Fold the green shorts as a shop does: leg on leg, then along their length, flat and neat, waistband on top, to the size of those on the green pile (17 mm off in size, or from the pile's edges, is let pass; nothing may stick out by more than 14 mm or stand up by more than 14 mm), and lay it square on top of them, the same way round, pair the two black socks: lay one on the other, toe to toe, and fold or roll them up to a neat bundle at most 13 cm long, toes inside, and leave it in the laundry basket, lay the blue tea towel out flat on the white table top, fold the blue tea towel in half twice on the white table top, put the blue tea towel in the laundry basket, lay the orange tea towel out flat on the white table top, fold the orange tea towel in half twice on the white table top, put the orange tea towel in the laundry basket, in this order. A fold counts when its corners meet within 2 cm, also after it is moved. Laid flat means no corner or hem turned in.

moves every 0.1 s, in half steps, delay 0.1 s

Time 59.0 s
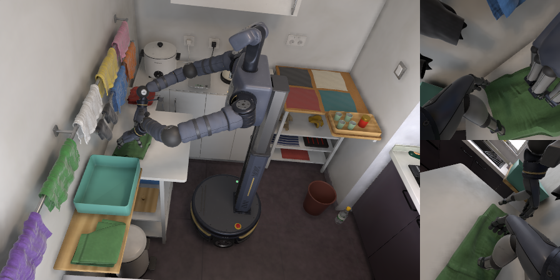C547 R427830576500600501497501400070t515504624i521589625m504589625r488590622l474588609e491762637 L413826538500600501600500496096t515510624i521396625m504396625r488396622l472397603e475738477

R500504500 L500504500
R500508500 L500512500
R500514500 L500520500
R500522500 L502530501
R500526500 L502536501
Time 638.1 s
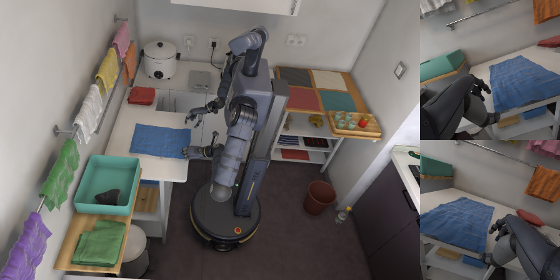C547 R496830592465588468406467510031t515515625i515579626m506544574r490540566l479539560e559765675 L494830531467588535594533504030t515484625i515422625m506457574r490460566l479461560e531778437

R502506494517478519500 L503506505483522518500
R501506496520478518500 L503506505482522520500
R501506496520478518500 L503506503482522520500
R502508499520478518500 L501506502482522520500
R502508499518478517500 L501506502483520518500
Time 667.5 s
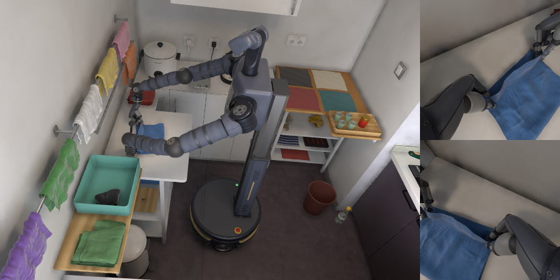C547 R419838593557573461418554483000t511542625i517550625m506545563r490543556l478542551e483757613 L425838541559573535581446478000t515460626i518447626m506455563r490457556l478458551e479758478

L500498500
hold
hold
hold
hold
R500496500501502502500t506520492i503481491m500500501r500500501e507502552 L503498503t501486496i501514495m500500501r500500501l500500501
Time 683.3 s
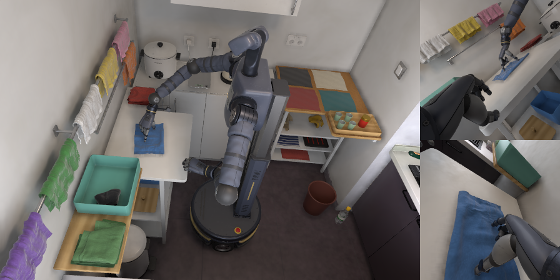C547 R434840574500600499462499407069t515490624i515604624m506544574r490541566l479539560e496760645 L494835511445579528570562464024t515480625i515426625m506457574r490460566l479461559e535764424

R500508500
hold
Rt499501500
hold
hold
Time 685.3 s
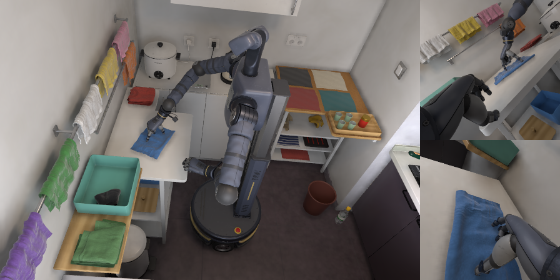C547 R444840570500600500419500441069t515489623i515604624m506544574r490541566l479539560e504767650 L494835511445579528570562464024t515480625i515426625m506457574r490460566l479461559e535764424

R524508488499528502500e520530489
R524508488499528502500t504502500
R524506488499530502500
R524506488498530501500
R527506487498528501500t503503500
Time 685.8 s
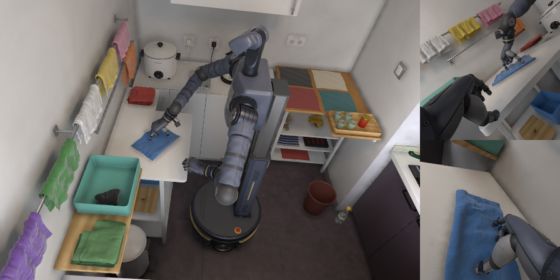C547 R449840568499600500407499464068t516490623i515604624m506544574r490541566l479539560e509774647 L494835511445579528570562464024t515480625i515426625m506457574r490460566l479461559e535764424

R527506487499528502500
R527506485499528502500
R527508487500528500500t502501500
R527508485500528500500t502500501
R527506485501528502500t502500501
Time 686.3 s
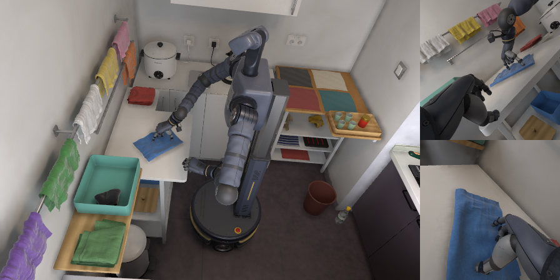C547 R455840564499600499401499488065t516494623i515604624m506544574r490541566l479539560e514782641 L494835511445579528570562464024t515480625i515426625m506457574r490460566l479461559e535764424

R530506483501528502500
R530508483499526502500t503500500e513522468
R530508483499526502500e510520470
R531508484501524502500
R531508484502524501500
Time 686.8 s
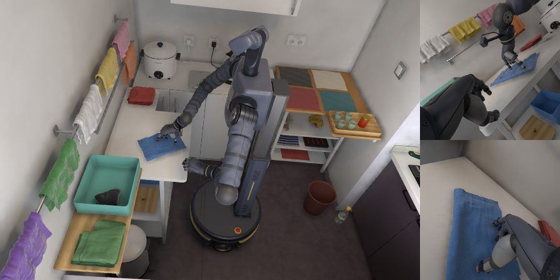C547 R462840561499600500401499512065t516493624i515604624m506544574r490541566l479539560e517788634 L494835511445579528570562464024t515480625i515426625m506457574r490460566l479461559e535764424

R532508482500524500500
R532508482499522502500
R531506484501522502500
R531508484501520502500t502500500
R531508484502518501500
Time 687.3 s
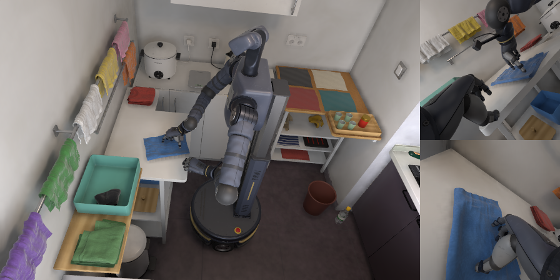C547 R470840556499600500405499532065t516494624i515604624m506544574r490541566l479539560e521793625 L494835511445579528570562464024t515480625i515426625m506457574r490460566l479461559e535764424

R531508486502514501500
R529508485501512502500
R528506487501512502500
R524508488502510501500t501499500
R519508493502506501500
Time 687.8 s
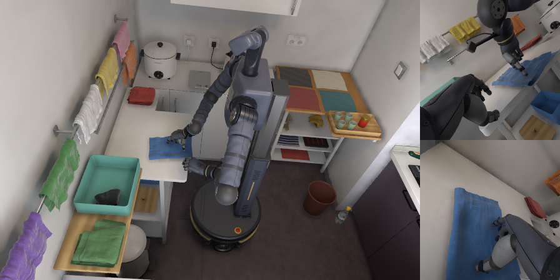C547 R477840553499600500410500544064t517495624i515604624m506544574r490541566l479539560e525796619 L494835511445579528570562464024t515480625i515426625m506457574r490460566l479461559e535764424

Re499500496
Rt500499500
hold
hold
Rt499499499
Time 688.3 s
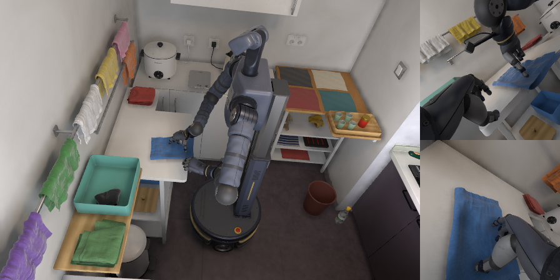C547 R479840552500600500411500546064t517494624i515604624m506544574r490541566l479539560e525796618 L494835511445579528570562464024t515480625i515426625m506457574r490460566l479461559e535764424

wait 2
Rt499501500i500499500
Rt499501501i500497501
Ri500496501
Ri500494502
Ri500494502
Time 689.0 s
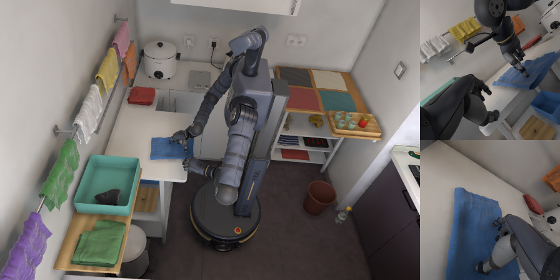C547 R479840552500600500411500546064t517494623i515603624m506544574r490541566l479539560e525796618 L494835511445579528570562464024t515480625i515426625m506457574r490460566l479461559e535764424

Ri500494502
Rt498499499i500493501
Ri501493501
R504508499502500501500
Rt499501501
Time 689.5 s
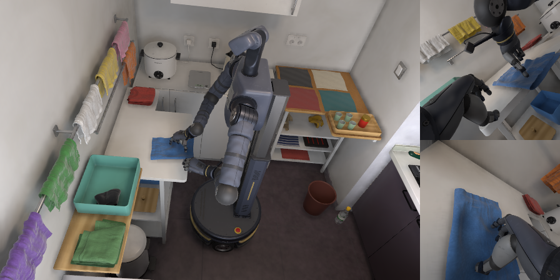C547 R479840552499600500411499546062t516494623i515598625m506544574r490541566l479539560e525796617 L494835511445579528570562464024t515480625i515426625m506457574r490460566l479461559e535764424

Ri501495502
Ri500494502
hold
Rt500499499
Rt501499499
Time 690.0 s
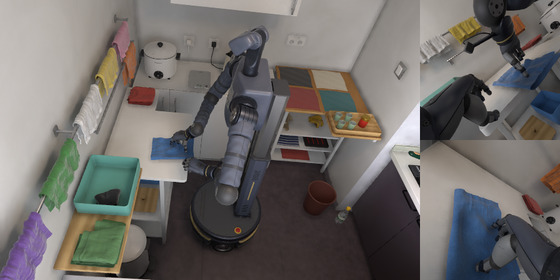C547 R479840551499600500411498546060t515495624i515596626m506544574r490541566l479539560e525796617 L494835511445579528570562464024t515480625i515426625m506457574r490460566l479461559e535764424

Ri501496500
Rt501501500i500497500
Ri501498500
Rt502501501
R501508502
Ri500497501
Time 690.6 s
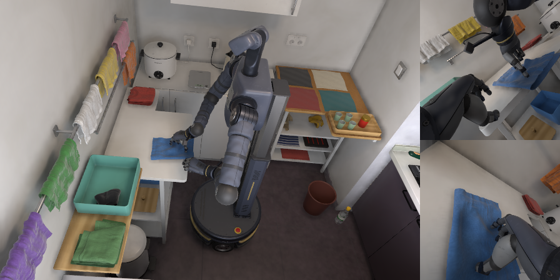C547 R479840551499600501411498546061t516494623i516596626m506544574r490541566l479539560e525797617 L494835511445579528570562464024t515480625i515426625m506457574r490460566l479461559e535764424

Rt502499500i500497501
Ri500497501
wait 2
R506508502500504500500
R510508501500506500500i500498500
R514510502501508498500
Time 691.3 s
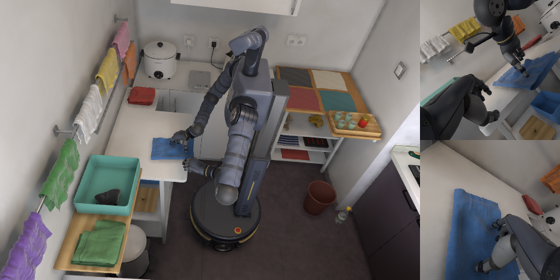C547 R479840552498600501412498547061t517494624i516596627m506544574r490541566l479539560e525797617 L494835511445579528570562464024t515480625i515426625m506457574r490460566l479461559e535764424

R514510502501508498500i499499500
R516508502501508498500
R516508502501506498500
R510508503502504501500
hold
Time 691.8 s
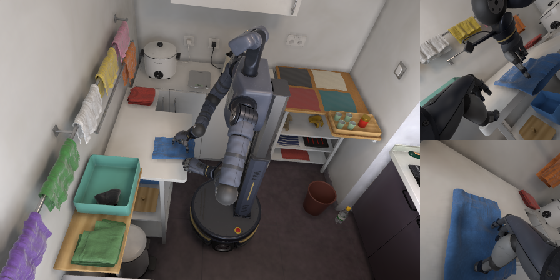C547 R482840552499600500415499553062t518494624i515598626m506544574r490541566l479539560e527798616 L494835511445579528570562464024t515480625i515426625m506457574r490460566l479461559e535764424

Rt499500500i500497501
hold
hold
Ri500498500
Rt498500500
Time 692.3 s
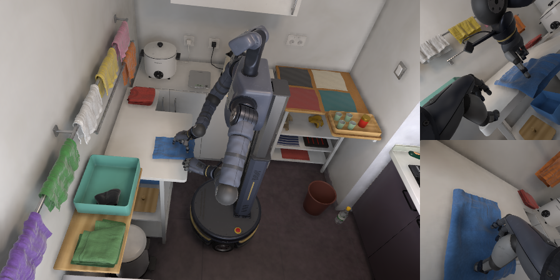C547 R482840552498600501415498553062t519494624i515597626m506544574r490541566l479539560e528798616 L494835511445579528570562464024t515480625i515426625m506457574r490460566l479461559e535764424

Ri500499500
hold
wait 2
Rt497500499
hold
Rt497500500
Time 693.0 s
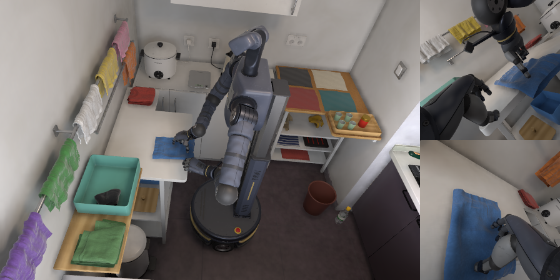C547 R482840552498600500415498553062t518494623i515597626m506544574r490541566l479539560e528798616 L494835511445579528570562464024t515480625i515426625m506457574r490460566l479461559e535764424

Rt498501501
hold
hold
hold
Rt499500499
hold
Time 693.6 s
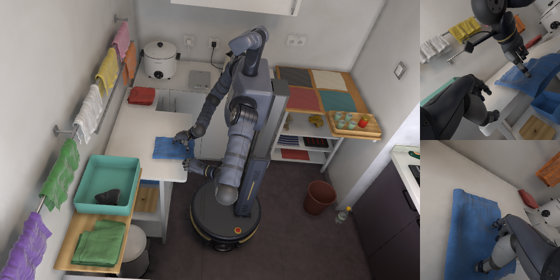C547 R482840552498600500415499553062t517494624i515598626m506544574r490541566l479539560e528798616 L494835511445579528570562464024t515480625i515426625m506457574r490460566l479461559e535764424

Ri500498500
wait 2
Ri500497501
Ri500496501
Rt500501500
Rt500501501i501495501
hold
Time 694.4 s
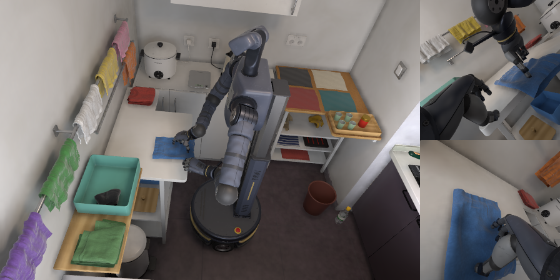C547 R482840552498600501415498553063t517493622i515597626m506544574r490541566l479539560e528798616 L494835511445579528570562464024t515480625i515426625m506457574r490460566l479461559e535764424

hold
hold
Ri500495501
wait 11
Ri500496501
Rt499500500
hold
R502508501501500498500
hold
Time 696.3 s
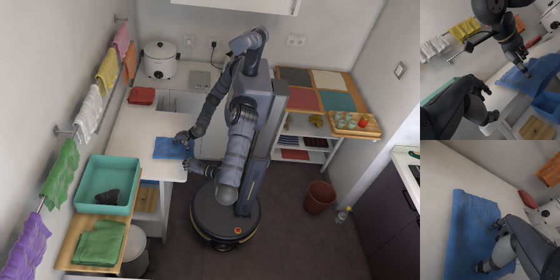C547 R482840552498600501415498553061t517493623i515595626m506544574r490541566l479539560e528798616 L494835511445579528570562464024t515480625i515426625m506457574r490460566l479461559e535764424

Ri500497500
hold
Ri500498500
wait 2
Ri500497501
hold
Ri500496501
Ri501496501
hold
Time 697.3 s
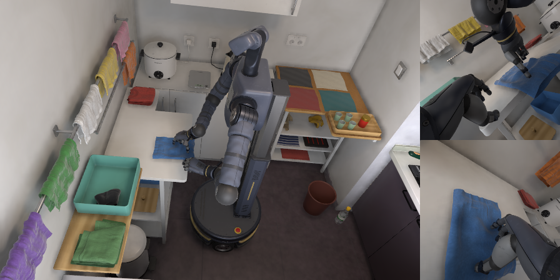C547 R482840552498600501415498553061t517493623i515595627m506544574r490541566l479539560e528798615 L494835511445579528570562464024t515480625i515426625m506457574r490460566l479461559e535764424

Ri501497501
hold
Ri500498500
Ri500499500
R503504503
R507494504i501500500
R507484506
R505478505t499498500i500503499
R503482505t499497500i499507498
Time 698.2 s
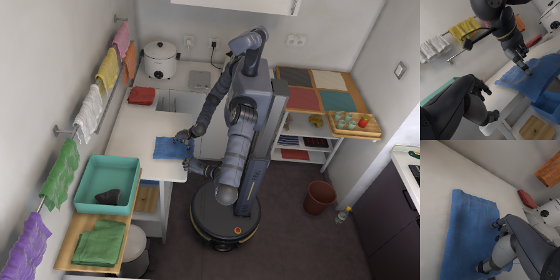C547 R483838553499600501415499553061t516493623i516596626m506544574r490541566l479539560e528798616 L494835511445579528570562464024t515480625i515426625m506457574r490460566l479461559e535764424

Rt499497500i499507498
Ri499505499
hold
Ri500501500
hold
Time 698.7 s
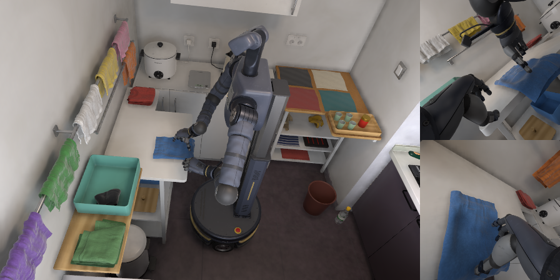C547 R484836553499600501415499553069t515490623i515604624m506544574r490541566l479539560e528798616 L494835511445579528570562464024t515480625i515426625m506457574r490460566l479461559e535764424

R502498501500498500500t500511501i500493501 L499500502t500507500i500493500
R503496505501494502500t500515501i500488501 Lt500511500i500489500
R503492511502488507500t500514500i500487500 L499500504
R506490516502480509500t499509500i500489500 L500502506
R509488521501476511500t500506500m500500499l500500499e495486548 L502502509
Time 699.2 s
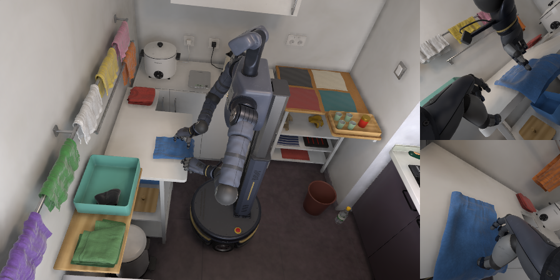C547 R484835554496600502412495548047t515505624i515590625m506544574r490541566l479539560e528797619 L494835511445579528570562464039t515490625i515415625m506457574r490460566l479461559e535764424

R511490522503476513500t500503500m499500500l500501500e494484552 L501500511
R511492522503474513500t500501500m499500500 L501500511
R513492520503474511500m500500501 L503500513
R513494520503474511500m501500500 L505502514
R516496519503474513500l500499500 L505502514
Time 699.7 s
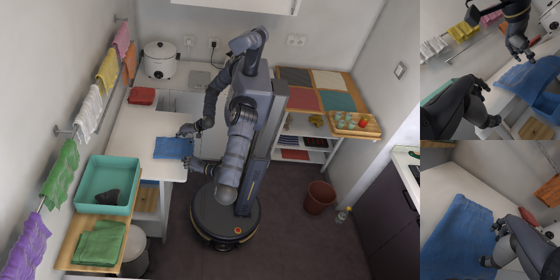C547 R486832560484599502405484526041t515508624i515586626m506544575r490541566l479540560e527793632 L494835514445579528570562464041t515491625i515415625m506457574r490460566l479461559e535766426

R516498519503474513500 L503502513
R516498517501474511500 L504502516
R516498517501474511500 L503502518
R518500517503474513500 L503502518
R518500517502474515500e502472544 L505502518
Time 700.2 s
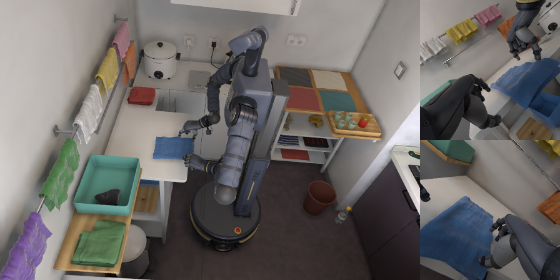C547 R490831565473596499404473502041t515508624i515586626m507544574r490541566l479539560e529788645 L495836518445579528570562464041t515491625i515415625m506457574r490460566l479461559e535769428

R517502515502474515500 L505502518502500501500
R519504515500478516500 L507502519
R525508515497482520500 L511504522501500502500
R531512515494484521500 L516504525501500504500
R535516516494484523500 L519506528503500505500
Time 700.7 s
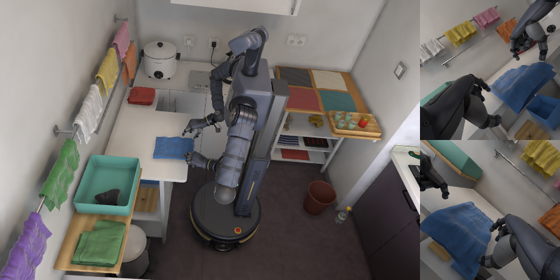C547 R495832569458591491411458483041t515508624i515586626m507544574r490541566l479539560e532782656 L497836524444578529569563465041t515491625i515415625m506457574r490460566l479461559e535774431

R535518516494482523500 L521508529503500505500e499526525
R534522513494482523500 L519508528
R528524510492484523500 L516508525501500502500
R521524508494484523500 L513510520503500505500
R515526504493486525500 L509514513504500509500
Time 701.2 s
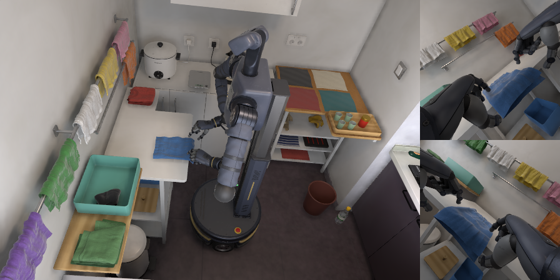C547 R503837572444580480424440474041t515508624i515586626m507544574r490541566l479539560e539779661 L501838530441575530567566466041t515491625i515415625m506457574r490460566l479461559e536780437

R508528502491494526500 L505522505508500517500
R502532499489498526500e499528466 L503528503513500522500
R501532496489500526500 L504534501514500525500
R499530496489500526500 L501532502513500527500
R497524495489500526500 L496524505513500527500
